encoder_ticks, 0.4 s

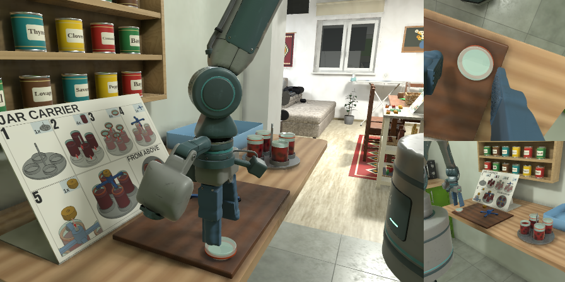R joints -27 44 109 0 26 35, 493 232 66, 0 0 -100, 14 99 0, 67. Torso joints 344. Base. Camera 346 700 361, 29 -92 -25, -95 -30 0
1744,2552,3291,2045,2348,2448,67,344,0,0,2048

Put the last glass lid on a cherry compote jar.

1744,2591,3280,2045,2320,2448,67,344,0,0,2048
